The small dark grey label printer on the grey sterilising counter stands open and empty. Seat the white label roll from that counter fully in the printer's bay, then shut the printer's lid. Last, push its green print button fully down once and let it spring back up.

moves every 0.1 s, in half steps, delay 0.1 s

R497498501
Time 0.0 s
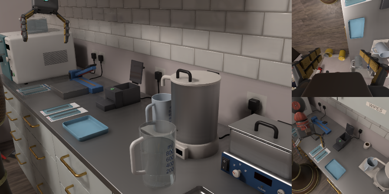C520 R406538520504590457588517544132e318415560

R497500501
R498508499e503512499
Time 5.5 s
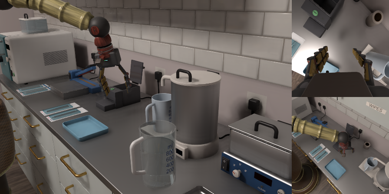C520 R469595542518597516596487474090e358496550

R583492528525526488500
R584492529528528488500
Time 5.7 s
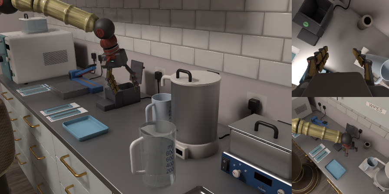C520 R478595545523595523592486464090e362500549

R584492529526528487500
R583494528526528487500
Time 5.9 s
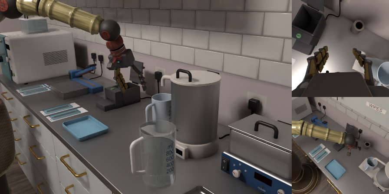C520 R486594548529591529588487454090e366504548

R583494528526528487500
R581498527528528488500
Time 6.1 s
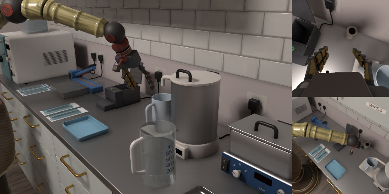C520 R495594551535587534582488444090e370509548

R581502527526528487500
R575512525525526488500
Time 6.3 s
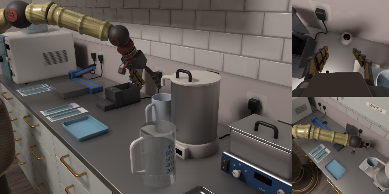C520 R504594554541583538576491436090e374514547

R566520524524524487500
R549520517520520489500
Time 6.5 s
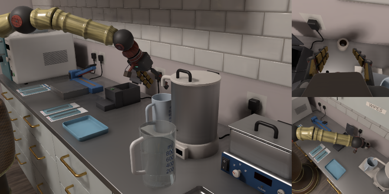C520 R512596557548578541569495428090e377520547

R534516511515516493500
R517506504
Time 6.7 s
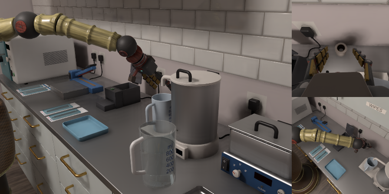C520 R518599559553573543564498423090e379524547

hold
hold
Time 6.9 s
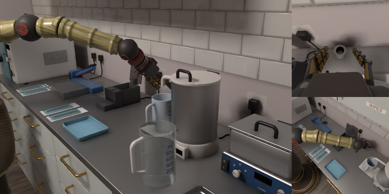C520 R520600560555572543561500421090e380526548

hold
R497496501501500498500
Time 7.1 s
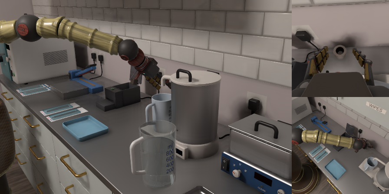C520 R520600560556571543561500421090e380526548

hold
hold
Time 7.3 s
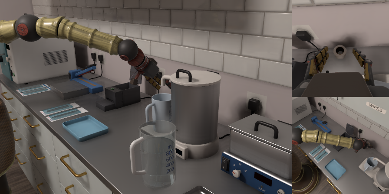C520 R520600560556571543561500421090e380526548

hold
hold
hold
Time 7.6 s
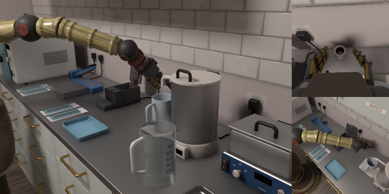C520 R520600560556571543561500421090e380526548

R493494500
hold
hold
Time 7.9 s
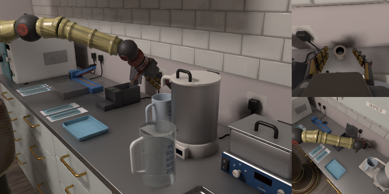C520 R520600560556571543561500421090e380526548

R496496499
hold
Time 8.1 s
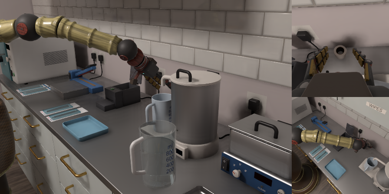C520 R520599560556571543561500421090e380526548

hold
R501506503
R504518508
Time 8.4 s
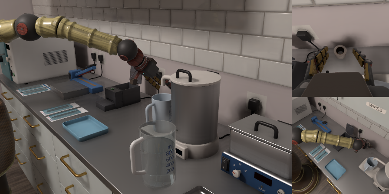C520 R520599560556571543561500421090e380526548

R510536514
R513544516
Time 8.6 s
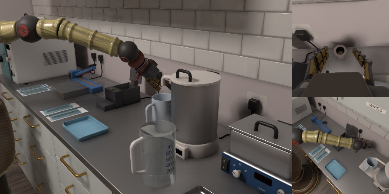C520 R521602561556571543561500421090e380527548

R511544512
R508538510
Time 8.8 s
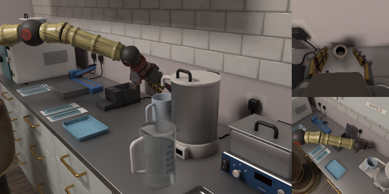C520 R522607563556571543561500421090e382531548

R507534507
R507534507498500499486
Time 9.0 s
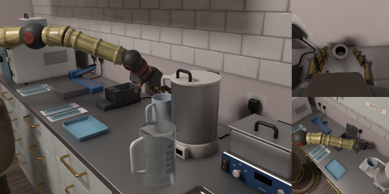C520 R523611564556571543561500421090e383535549

R508530506
R504524505
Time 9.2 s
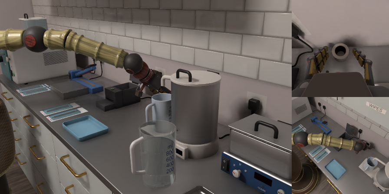C520 R525615564556571543561500421090e385538549

R501512503501502498500
hold
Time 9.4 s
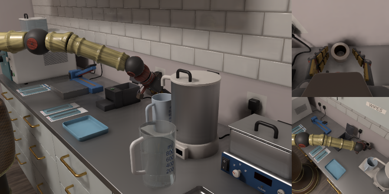C520 R525618565556571543561499421085e386541550

hold
R496496499500500500484
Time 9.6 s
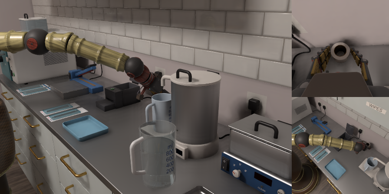C520 R526618565557571543561499420076e385541550

hold
hold
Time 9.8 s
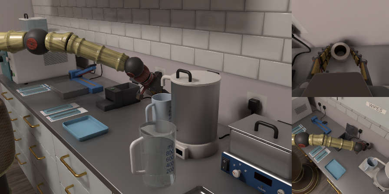C520 R525618565556571543561500420070e385541550

hold
hold
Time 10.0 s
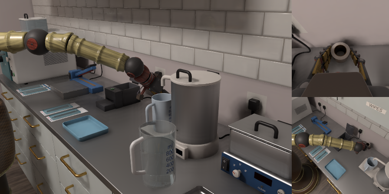C520 R525618565556571543561500420065e386541550

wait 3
R496484499
R493472500
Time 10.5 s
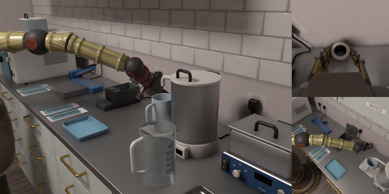C520 R525618565556571543561500420065e386541550

R478462497
R457462495
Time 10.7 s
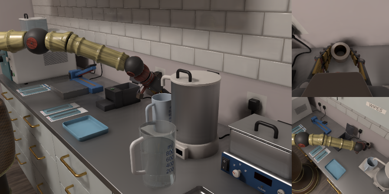C520 R525616565556571543561500420065e385539550

R435472492
R418484489
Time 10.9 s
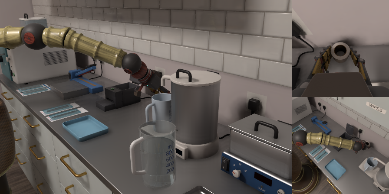C520 R522613565557570542560499420065e382533550

R403498486
R397498487
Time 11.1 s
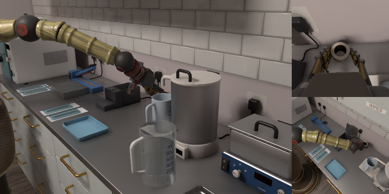C520 R514612564557570542560499420065e377525550

R394498487
R399496488
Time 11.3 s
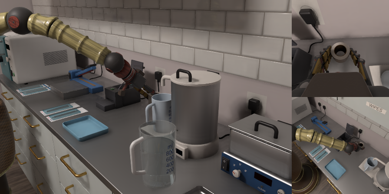C520 R504612562557570542560499420065e370517549

R413498488
R431500491
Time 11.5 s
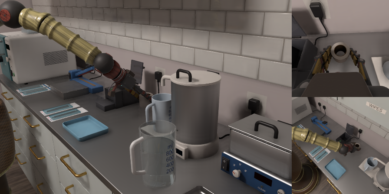C520 R494612561557570542560499420065e364511549

R455514495
R475526497
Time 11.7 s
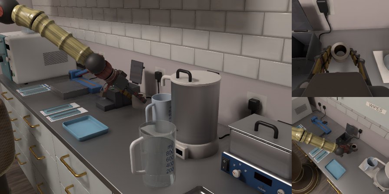C520 R486612560557570542560499420065e359508548

R488532499
R496526499
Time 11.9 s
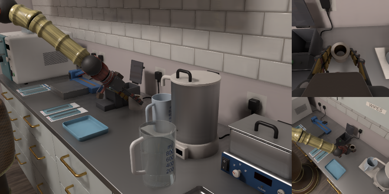C520 R483614559557571543561500420065e358508548

R496514499
R496504499
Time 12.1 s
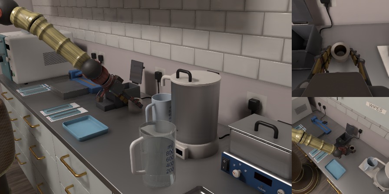C520 R483618559556571543561500420065e359510548

hold
hold
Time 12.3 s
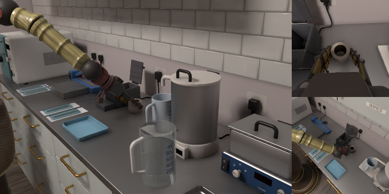C520 R483618559557571543561500420065e359510548

R497502501500500500514
hold
hold
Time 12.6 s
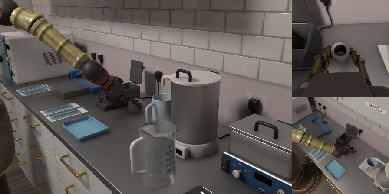C520 R483618559557571543561500420065e359510548

hold
hold
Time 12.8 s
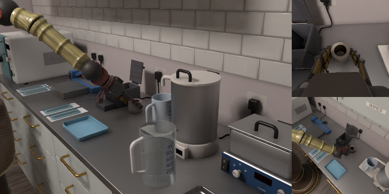C520 R483619559556571543561500420067e359510548

hold
hold
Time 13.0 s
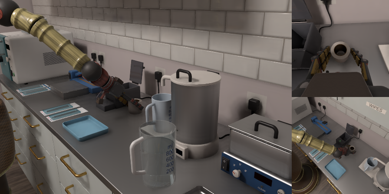C520 R483619559556571543561500420079e359510548

R498494499498502503500
R498494499497504508500
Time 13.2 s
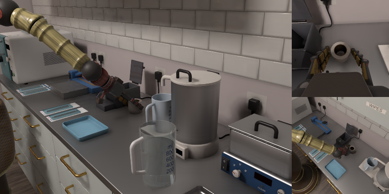C520 R483619559557571543561500420079e359510548

R499492502495508514500
R499492502494512520500
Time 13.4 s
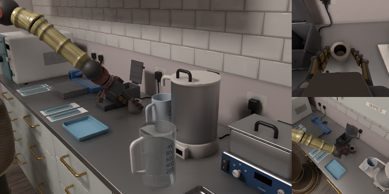C520 R483619559555572541560500420079e359509548

R501490503490516525500
R499490502488518528500
